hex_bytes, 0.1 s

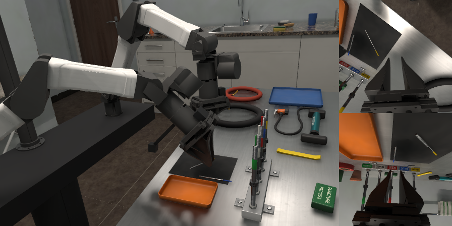R 67 395 603, 68 69 -26, 37 -2 93, 20. L 53 374 750, 3 99 -13, -27 14 95, 26. Camera 449, -3 39 92, 100 8 0

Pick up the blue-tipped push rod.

80180281380B7F980ABB67FD8157F1810819804A82
